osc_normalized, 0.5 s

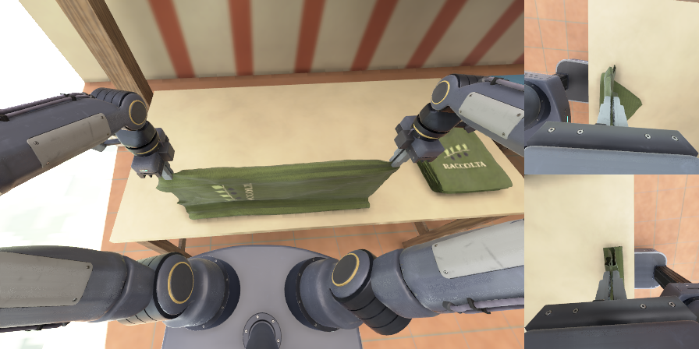R 380 -374 247, 1 0 -100, -100 -8 -1, 5. L 333 258 247, 1 0 -100, 100 7 0, 4. Base. Camera 40 0 731, 52 0 -86, 1 -100 0

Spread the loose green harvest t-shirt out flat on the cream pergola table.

[-0.143, -0.011, 0.096, 0.000, 0.000, 0.000, 0.92, -0.139, -0.006, 0.096, 0.000, 0.000, 0.000, 0.90, 0.000, 0.000, 0.000]
